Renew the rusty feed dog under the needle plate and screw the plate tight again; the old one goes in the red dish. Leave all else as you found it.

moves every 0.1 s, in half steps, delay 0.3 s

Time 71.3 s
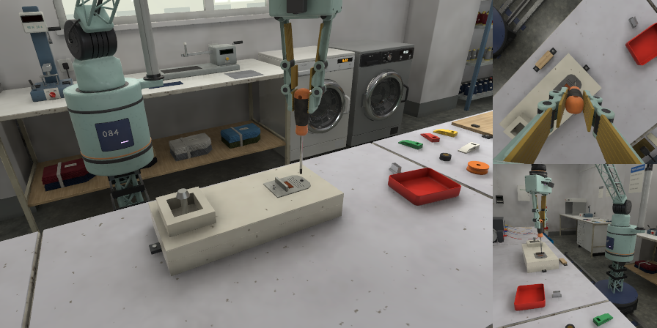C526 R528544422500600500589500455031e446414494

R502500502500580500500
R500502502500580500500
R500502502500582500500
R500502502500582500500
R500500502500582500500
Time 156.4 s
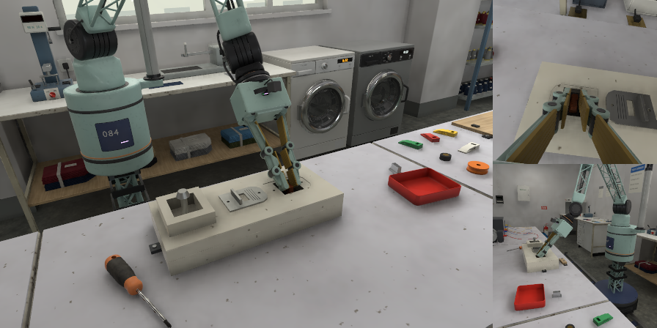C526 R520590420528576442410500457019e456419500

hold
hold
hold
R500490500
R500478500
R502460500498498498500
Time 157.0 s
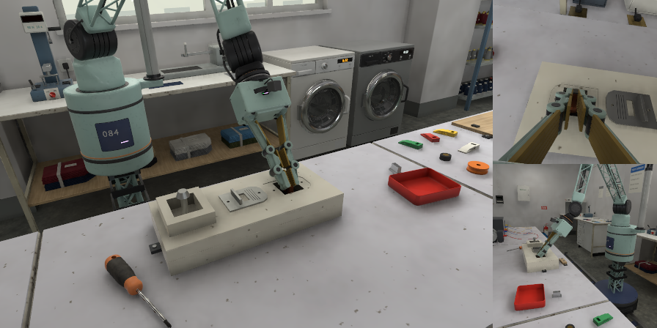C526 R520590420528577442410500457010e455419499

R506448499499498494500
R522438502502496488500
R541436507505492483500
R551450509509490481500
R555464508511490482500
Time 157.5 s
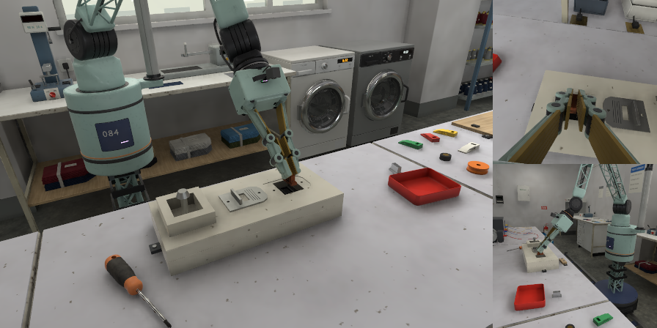C526 R521581420531575442410503456010e452414502

R557476508513488484500
R559480510513488486500
R563482509512488490500
R569486510511490494500
R577488512511490498500
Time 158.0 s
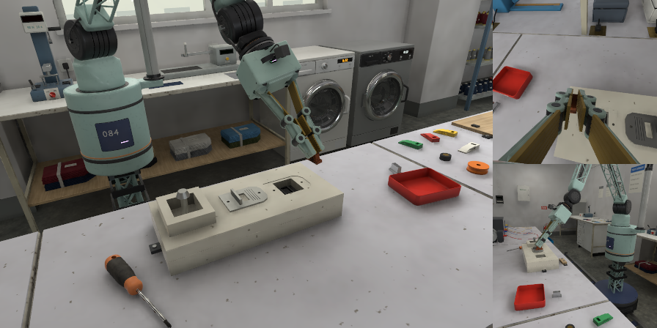C526 R535570422545575452415519450010e446408503

R587492515506490501500
R598496517503490505500
R608500519501490506500
R609506517501492506500
R604512520497494506500
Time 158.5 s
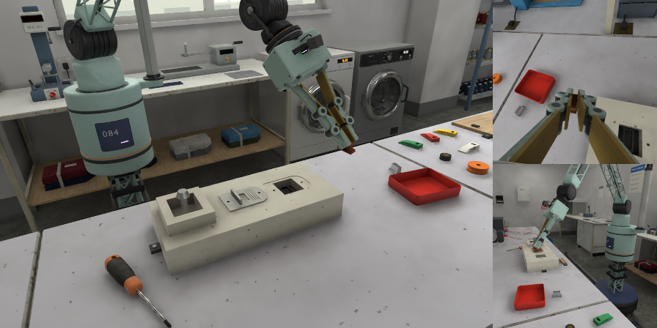C526 R555567425550578463420525445010e449411503

R591516516495496505500
R579516510493498505500
R571520511491500505500
R565524510485502505500
R560526507481504505500
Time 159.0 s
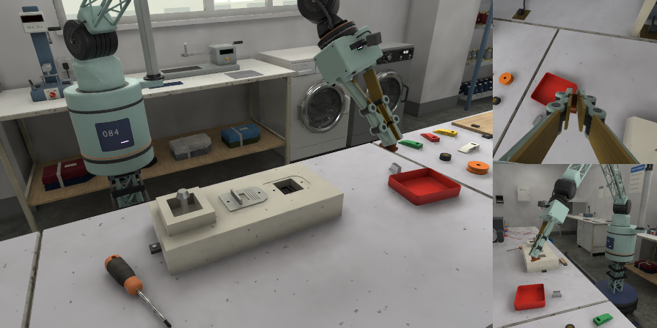C526 R581569429545583465421518441010e464423506

R556530504479506504500
R554536505479506502500
R548550506482504501500
R537560507486502500500
R522554504
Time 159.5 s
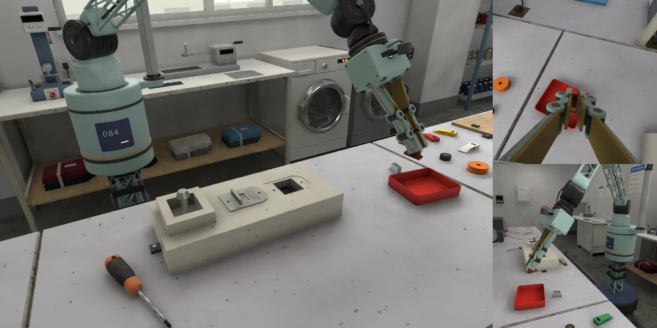C526 R597576431538580454419505442010e478437512

R508536501
R500516500
hold
R498502502502500502500
hold
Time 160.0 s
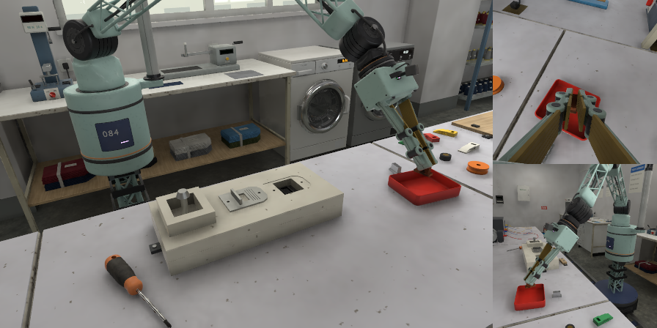C526 R604588432537576447418500443010e488450515

hold
R504510503
R507520505
R507538505
R505546505498498498500
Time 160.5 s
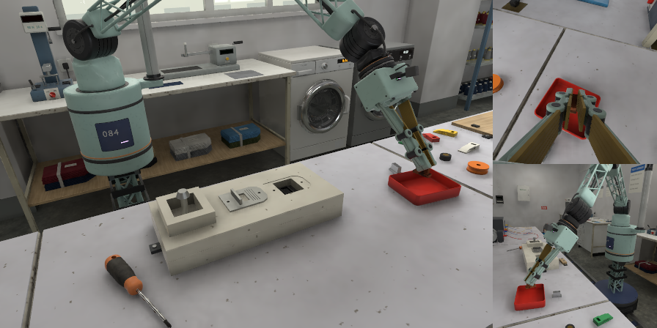C526 R604588432536577448418500443010e488450515

R504540503
R500528502
R500516500
R500510500
hold
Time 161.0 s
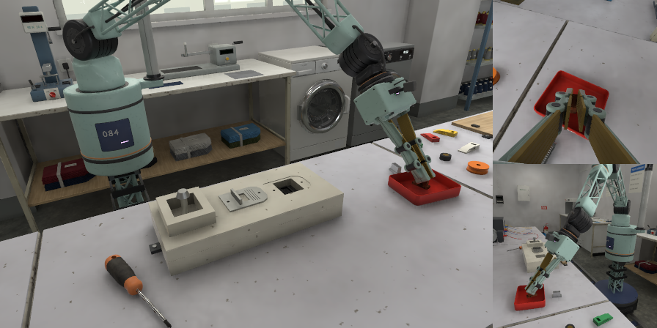C526 R605598433538576448419500442010e491457515

hold
hold
hold
R500502500500500502510
R500502500500500502508
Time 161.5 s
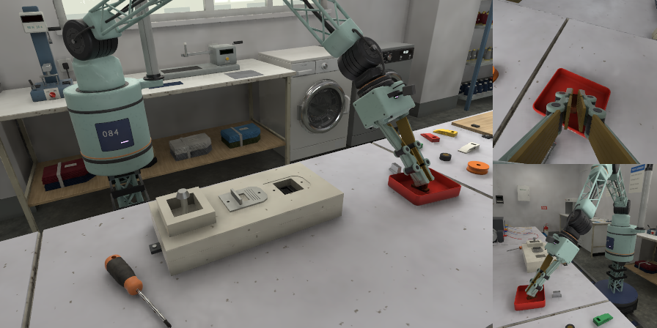C526 R605599433538577448419500442010e491458514

hold
hold
hold
hold
R500488500
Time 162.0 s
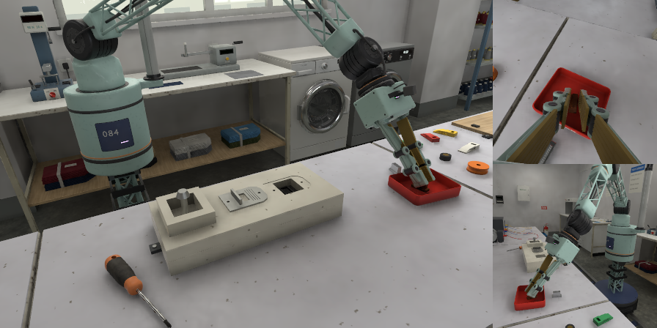C526 R605600433537577448419500442018e492458514

R500476500500500498500
R500462502
R499462508498502500500
R494468523500510500500
R491478539500518500500
R489484553500528500500
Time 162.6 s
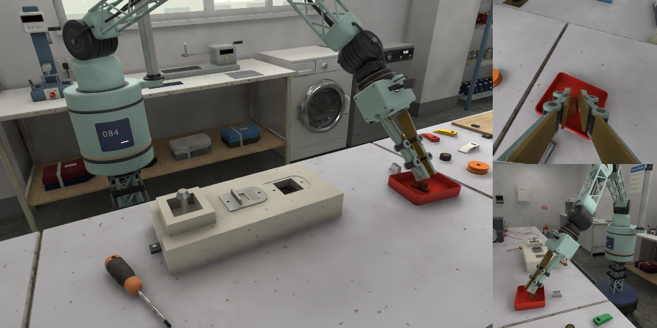C526 R605594433538576447419500442018e490455515

R485492564500534502500
R484496570500538502500
R484500568500538502500
R486506558499532504500
R488512547499522504500
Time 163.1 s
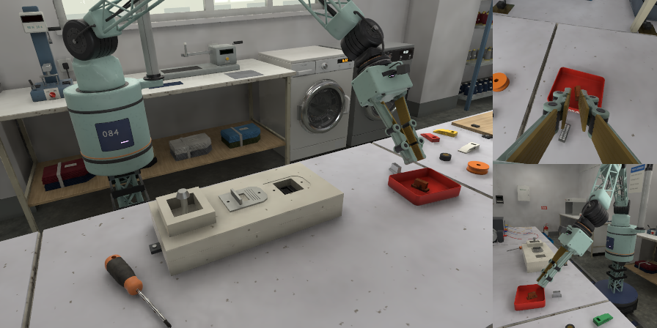C526 R602589446527576441408502460018e492450525

R493518529499512504500
R498518514
R500514502
hold
R500500500
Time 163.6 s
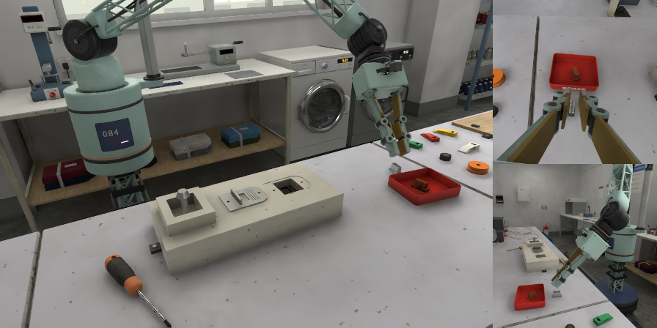C526 R599591458513576437402500480018e497454536

hold
R500502500
R500508500
R502518498502498500500
R502528498
R502532498500498500500
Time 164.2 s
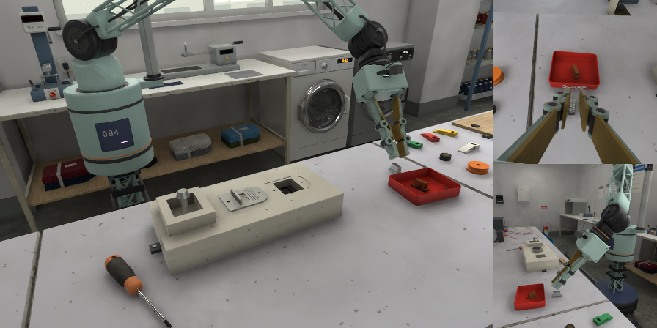C526 R599593458513576437402500480018e498456536

R502528500
R502522500
hold
R500504500
hold
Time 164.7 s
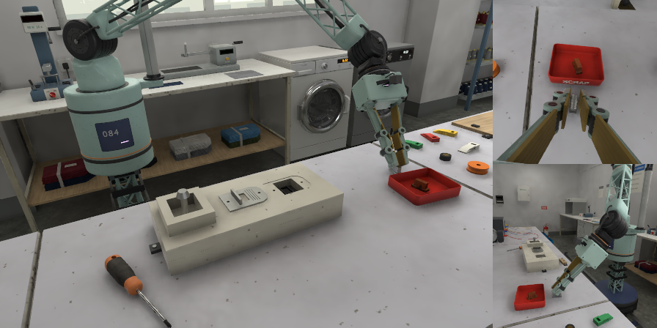C526 R600600458513577437402499479018e500460535

R500500500500500498482
hold
hold
hold
hold
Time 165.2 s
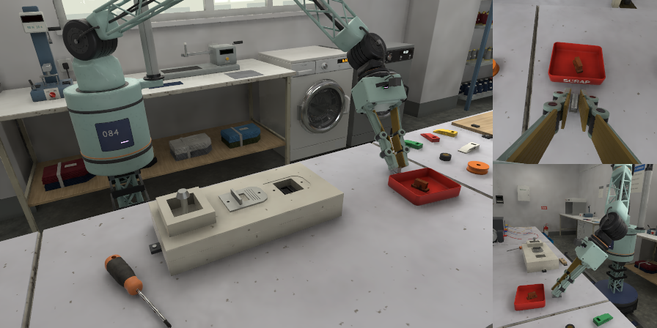C526 R600601458514577437402500478018e500461535

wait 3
R500488500
R498472500500498500500
R489450496504498501500
R479436490510498500500
R464434484522494500500
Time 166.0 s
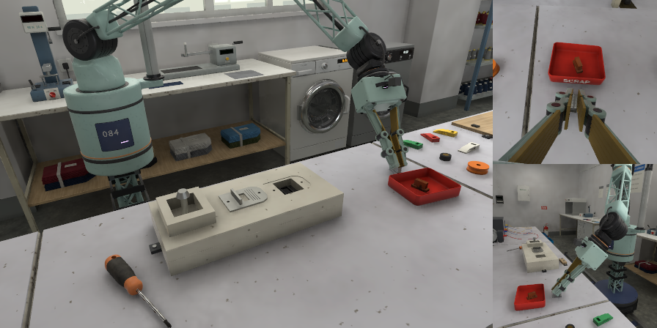C526 R600600458514577437402500478010e500460535

R453442477533490500500
R446452472537486498500
R444460472538484494500
R444466474532484491500
R444470472528486489500
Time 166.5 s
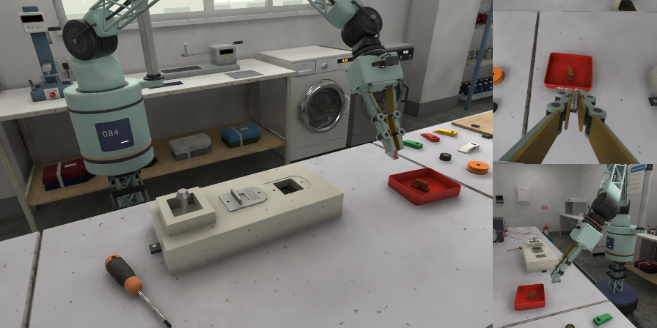C526 R593585455518583447404504474010e490443530

R444472472523488486500
R442476469517490485500
R442478469511492486500
R440480469504494487500
R438482471498496487500
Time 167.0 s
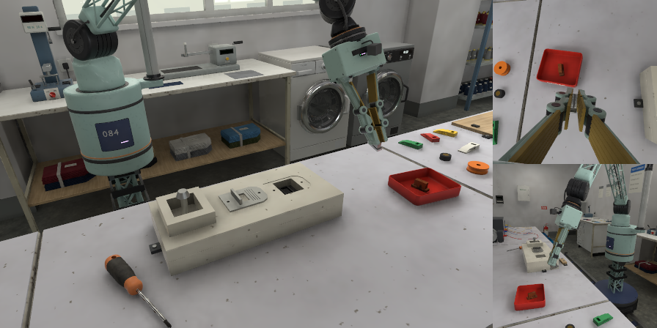C526 R578577448531591472409520464010e471425514

R429484465492498490500
R420486459485500493500
R412488456480500497500
R405492453478502498500
R403502452477502502500
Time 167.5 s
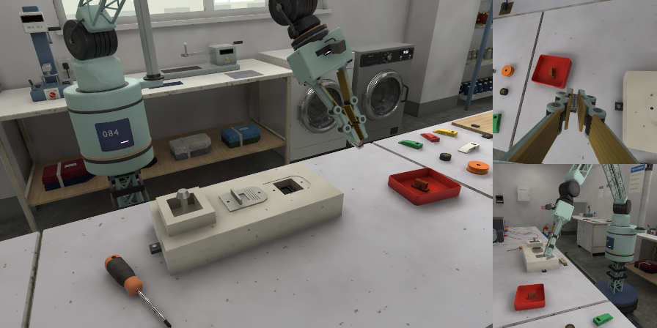C526 R562572440544586475414532460010e456414507

R409510453477504506500
R420514461476504512500
R425518464477506516500
R431526467478508520500
R438540471480508523500
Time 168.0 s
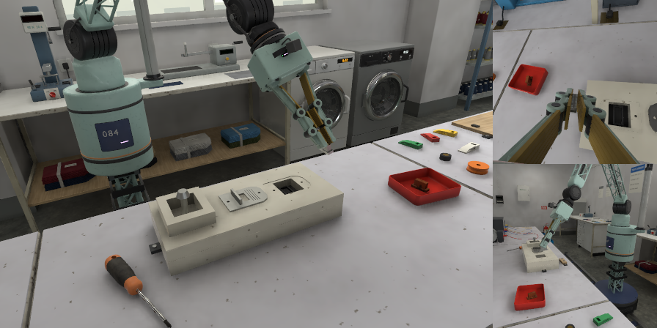C526 R539569429546579459415526455010e446407505

R451554477486508522500
R470556487493506517500
R487546496
R498528500499502504500
hold
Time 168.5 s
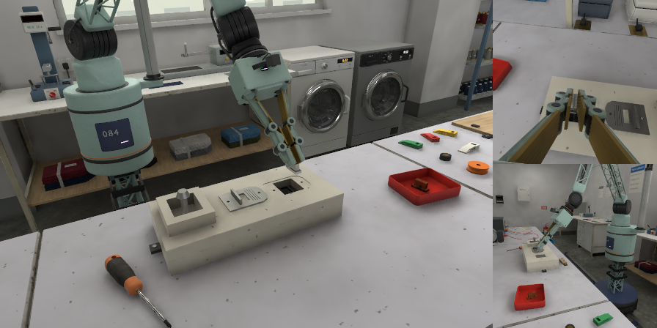C526 R522577420532576444411504455010e449410503

hold
R500498502
hold
R500502500
R502506500500500502500
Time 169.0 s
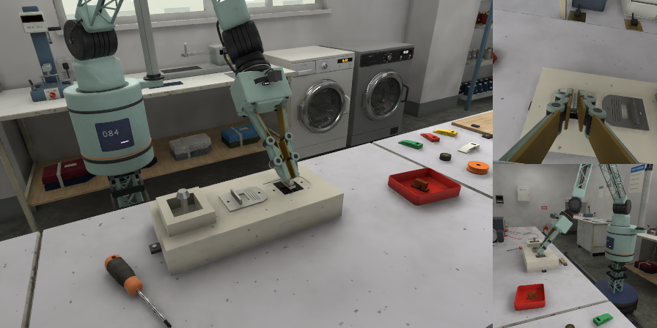C526 R520584420527577442410500457010e453415502

R502510500499500506500
R504516501498500512500
R502518502498500512500
R502516502498500510500
R502508502499500506500
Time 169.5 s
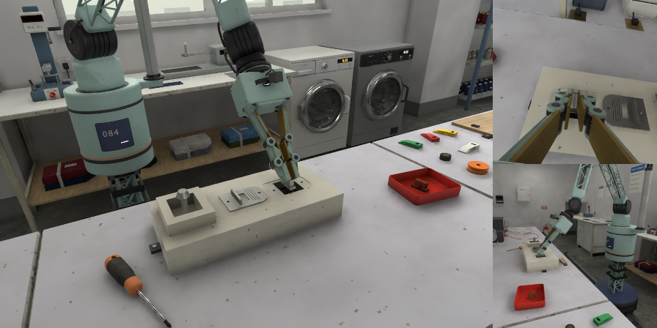C526 R520585420526577442410498457010e454416502

R502506500
hold
R502502498
R502500498501500496500
R500502498501500492500
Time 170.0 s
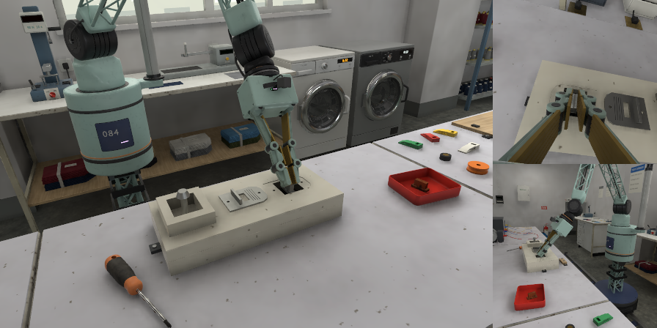C526 R521589420520579442410491457010e457419502

R496502497500500488500
R496502499500500490500
R496502499501502492500
R498502500
hold
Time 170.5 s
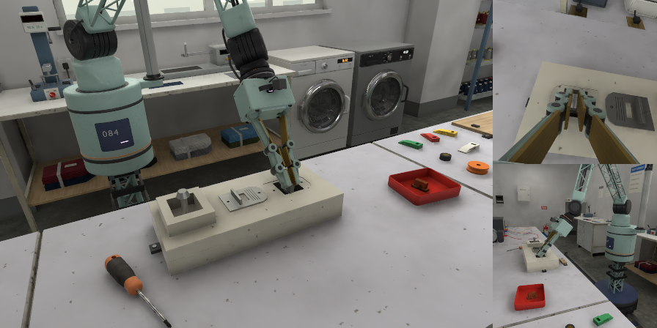C526 R520589420525577442410497457010e456419501

hold
hold
R500502500
R500506500
hold
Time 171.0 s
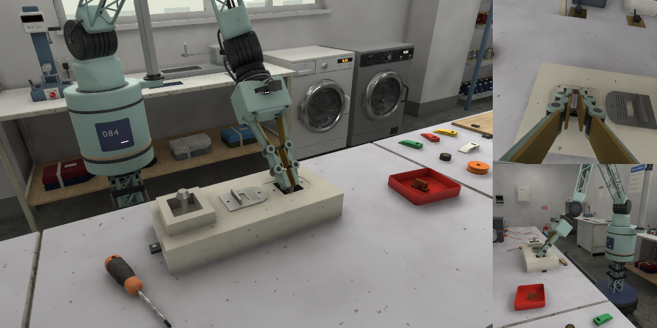C526 R520590420527577442410500457010e456419500

hold
R500504500502500502510
R500504500502500500508
hold
hold
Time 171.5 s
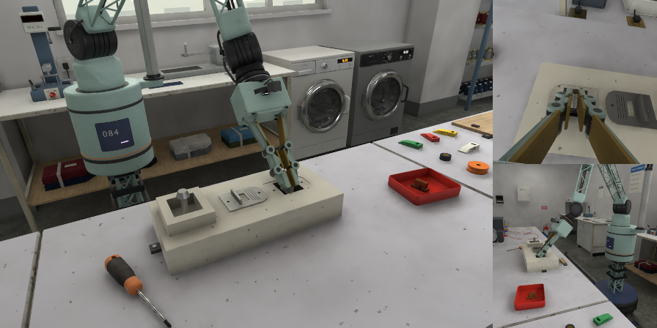C526 R520590420528576441410500457010e456419500

hold
hold
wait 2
R500490500
R500478500500498500500
R494462497498498498500
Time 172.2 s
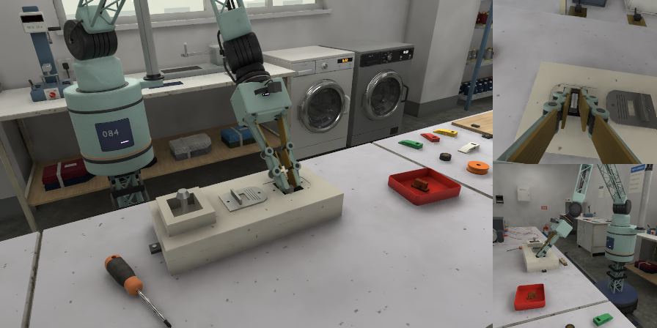C526 R520591420528577442410500457018e456419499

R487452494
R466448484498500498500
R446448474498500498500
R427456465
R420464459
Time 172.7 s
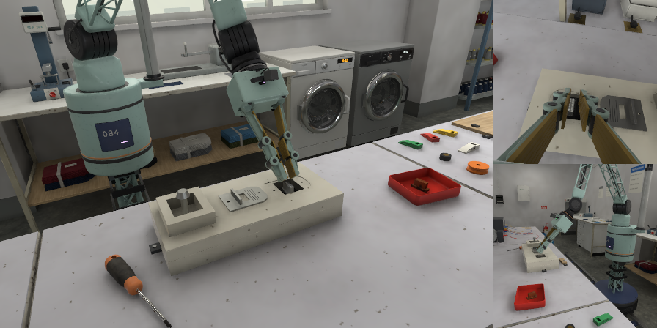C526 R518582419529576442410501456018e452414501

R418480459
R420494461502502502500
R437510468501502504500
R455524478501502504500
R477530490501502504500
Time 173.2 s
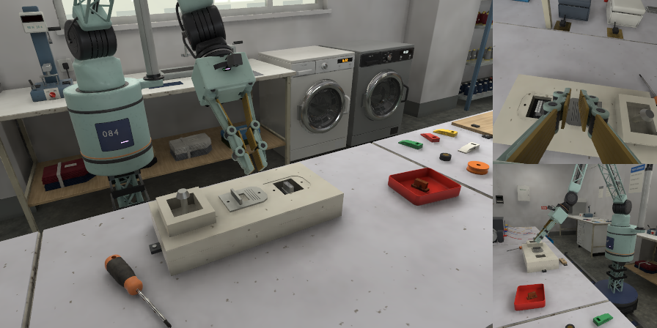C526 R498573409530575441410502456018e436404497

R491524496
R498514500
hold
hold
hold
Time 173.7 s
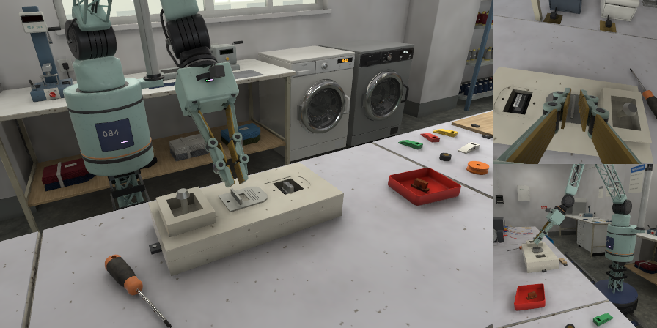C526 R490578405528577442410500457018e432406491

R502506500
R502514500
R500526500
R500532500
R500528500
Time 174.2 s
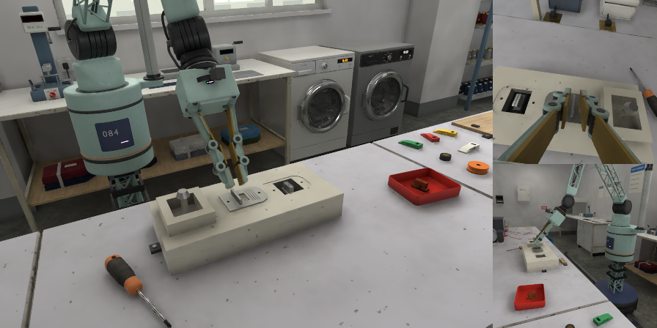C526 R490579405528577442410500457018e433407491

R500520500
hold
hold
R500500500
R500500500500500500482
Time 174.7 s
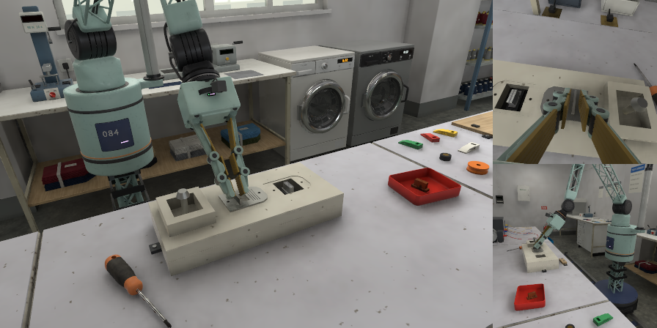C526 R490586405528577442410500457018e436411487

hold
hold
hold
hold
hold
hold
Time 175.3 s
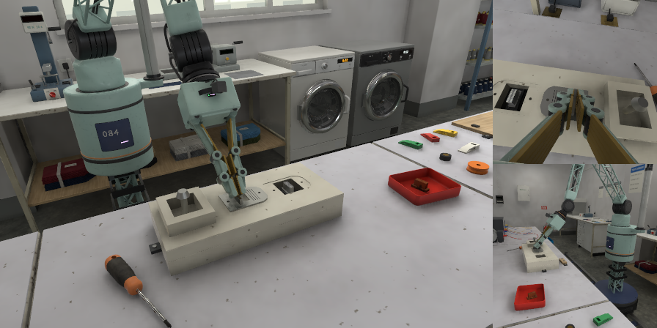C526 R490586405528577442410500457005e436412487

hold
R500490500
R502480500
R509472506
R521472510
R543482522
R565492532
R580498539
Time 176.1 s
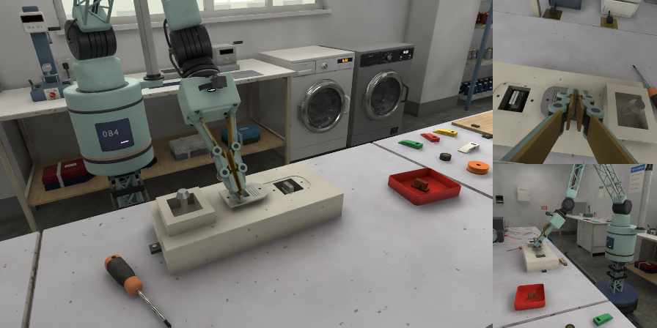C526 R491582406528577442410500457005e435409489

R582498541
R573500537
R558504529
R534508516
R515514507
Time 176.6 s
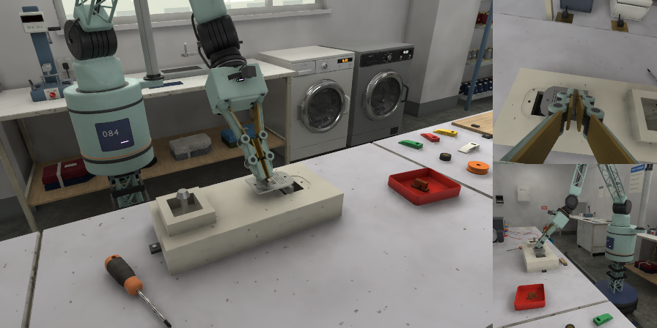C526 R507580414527577442409499458005e444410498

hold
R500504500500498498500
hold
hold
R500506500
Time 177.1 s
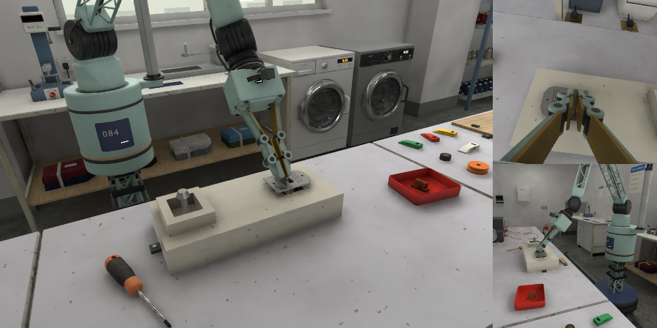C526 R516583418527577442410500457005e450413501

R500512500
R500516500
R500512500
R500506500
R500504500
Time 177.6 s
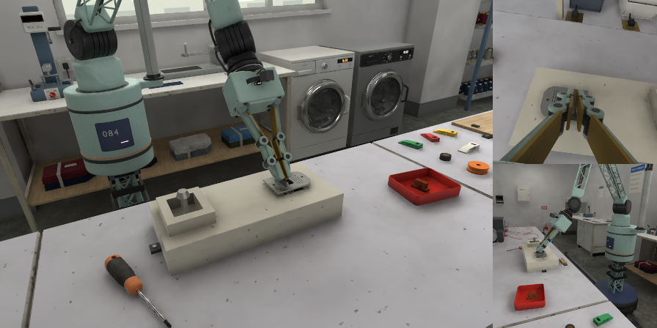C526 R516584418528577442410500457005e450414500

hold
hold
R500502500500502500512
hold
hold
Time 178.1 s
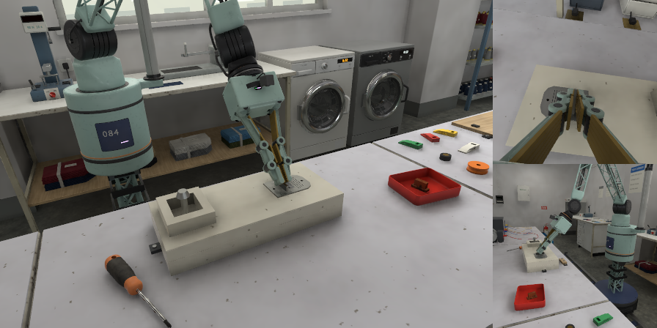C526 R516586418528577442410500457005e451415499

hold
hold
hold
R500488500500498500500
R500474500
R497464504503502496500
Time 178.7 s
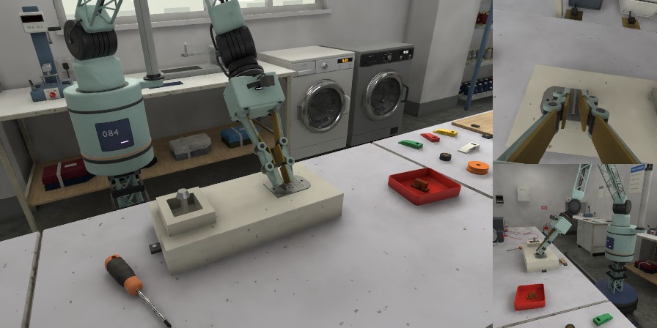C526 R516586418528577442409500458018e452416499

R499464508506504491500
R497472516513510486500
R496482524520516481500
R495490526524518480500
R493496525526520480500
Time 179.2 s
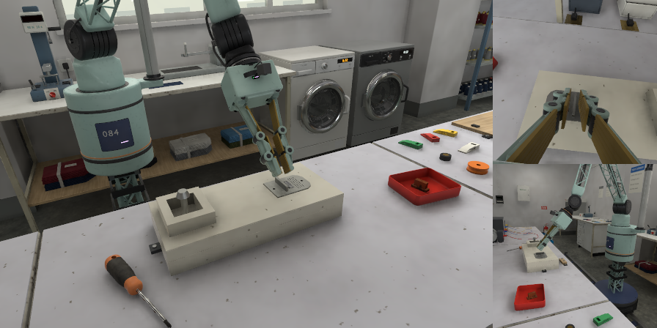C526 R515579419530577443409505459018e448411501

R495498526527522483500
R495500526529522485500
R495502526529524487500
R493504525528524489500
R495504526528524491500
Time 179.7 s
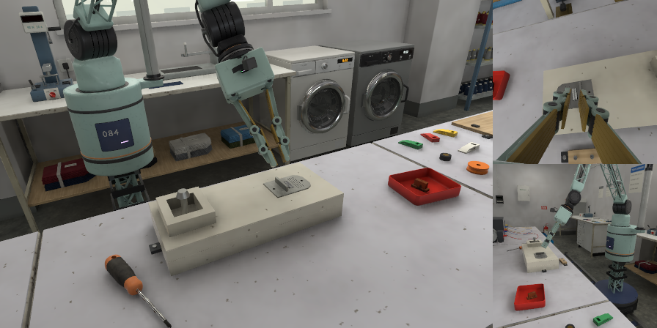C526 R514577426534582454406528481018e442405502

R495506526528526491500
R497506526528526493500
R497506526527524495500
R496506524527526495500
R496508524527528497500
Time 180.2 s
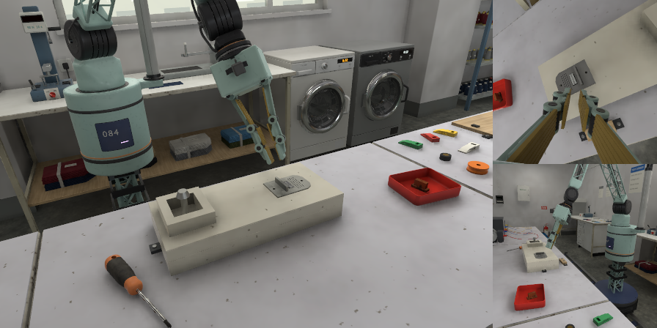C526 R513579433533588468409539512018e438403501

R493508525526528501500
R494510523528528501500
R496510524526530503500
R495512526526530505500
R495514526523530508500
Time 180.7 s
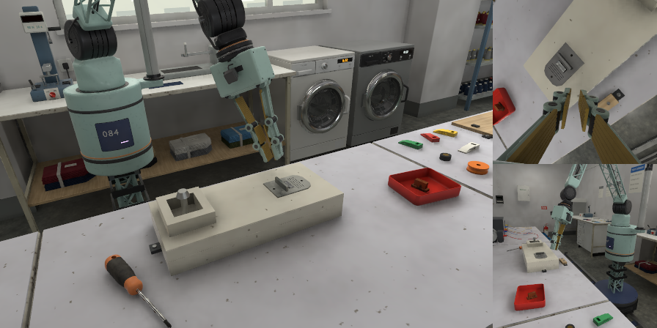C526 R512581440530594481417535543018e437403500

R493516525521532510500
R496518524518532513500
R496518524516532515500
R496518522513532519500
R494520523509530520500
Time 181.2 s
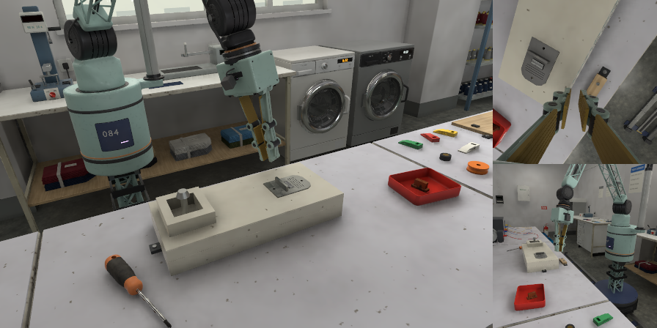C526 R510584446521598494433519571018e440406499

R497526520505528519500
R495532517503524517500
R498530512502514513500
R499528506
R500514502
